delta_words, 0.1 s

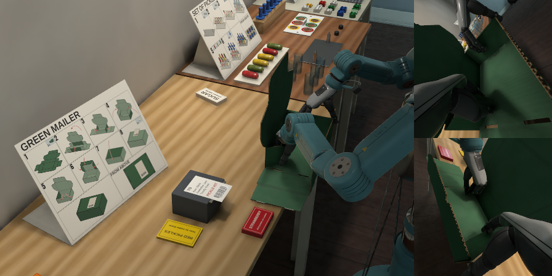R 366 1007 1594, 13 99 -1, -98 13 -12, 92, tips 15 -10 124, 21 93 126, 5 101 125. L 226 1044 1442, -18 98 -2, 8 0 -100, 0, tips 18 -38 125, 20 -50 124, 4 -48 122. Base. Camera 1912, 0 55 83, 100 0 0

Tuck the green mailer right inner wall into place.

R left 3 down 2 away 5 ccw 4 tipleft 1 close 8t500499500i500492499m498488500 L right 1 down 6 near 2 tipaway 0t505474489i500520489m500505497 B500500500
